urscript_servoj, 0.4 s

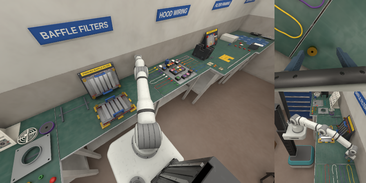R joints 31 80 31 0 70 -74, 711 -389 32, -1 1 -100, -69 73 1, 82. Torso joints 543. Base. Camera -13 107 769, 53 -36 -77, -56 -83 0
servoj([0.5397, 1.3889, 0.5350, 0.0051, 1.2273, -1.2973])
rq_move(65)
set_torso([0.543])
set_base([0.000, 0.000, 0.0000])

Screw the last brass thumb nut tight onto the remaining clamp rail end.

servoj([0.5391, 1.4159, 0.5246, 0.0051, 1.2098, -1.2937])
